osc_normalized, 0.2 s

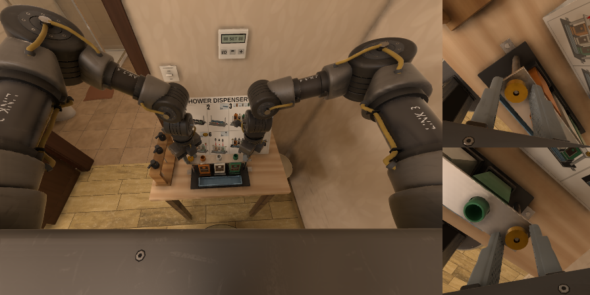R 454 -114 940, 0 0 -100, 81 -58 0, 32. L 441 130 941, 0 0 -100, 70 -71 0, 32. Base. Head 0 56. Camera 121 0 1496, 56 0 -83, 0 -100 0

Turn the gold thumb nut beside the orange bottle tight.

[0.000, 0.000, 0.000, 0.000, 0.001, 0.666, 0.42, 0.000, -0.002, -0.002, -0.001, 0.000, 0.673, 0.41, 0.000, 0.000, 0.000, 0.000, 0.000]
